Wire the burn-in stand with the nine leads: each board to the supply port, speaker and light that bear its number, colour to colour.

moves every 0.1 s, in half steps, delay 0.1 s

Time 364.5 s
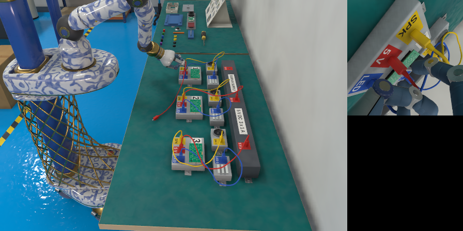C537 R511677593579559516557419517030t500528602i519509643m481508643e462570541

Rt500500499i499500502m501501502
Rm501501501
Ri499500501m501501501
Rt500500501
hold
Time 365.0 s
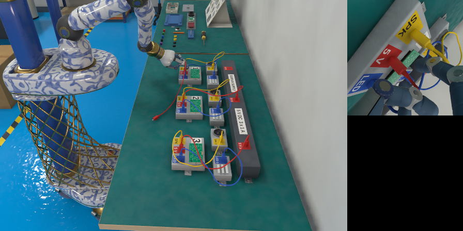C537 R511677593579559516557419517033t500529601i520511646m480511646e462570541

R499498498
R490490498
R478480495
R458462491
R443444483501500502500
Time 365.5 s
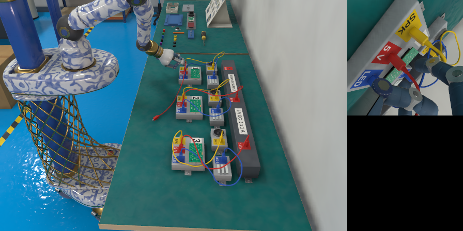C537 R509674592579559516557419517033t500529602i520511647m480511647e461568540

R442436457503498512500e434414458
R450440426507496523500e399396432
R465456402506492532500e379402422
R478474393505484539500
R485486390501476544500
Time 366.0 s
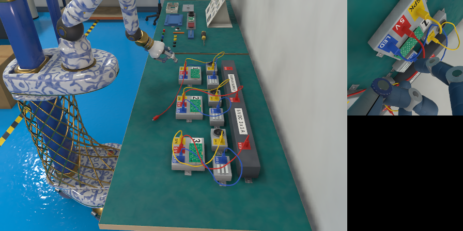C537 R496660577569569521567428516033t500529602i520511647m480511647e440545528

R486492387493472545500
R490496394484468545500
R491498402477466544500
R490500409470466543500
R491504416465468543500
